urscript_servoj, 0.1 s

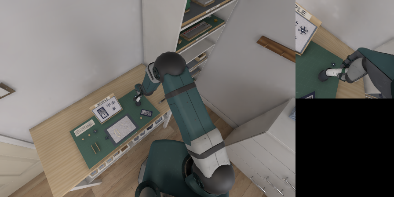R joints -40 57 104 -17 0, 486 381 146, 0 0 -100, 76 65 0, 17, tips 14 27 125, 21 57 125, 4 61 126. Torso joints 836. Base. Camera 4 189 972, 49 13 -86, 25 -97 0
servoj([-0.7038, 0.9877, 1.8109, -0.3021, -0.0011])
rq_move(211)
set_thumb([0.014, 0.027, 0.125])
set_index([0.021, 0.057, 0.125])
set_middle([0.004, 0.061, 0.126])
set_torso([0.836])
set_base([0.000, 0.000, 0.0000])

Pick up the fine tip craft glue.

servoj([-0.7188, 0.9956, 1.8141, -0.3136, -0.0025])
rq_move(255)
set_thumb([0.016, 0.033, 0.123])
set_index([0.021, 0.055, 0.125])
set_middle([0.005, 0.057, 0.125])
set_base([0.000, 0.000, -0.0001])
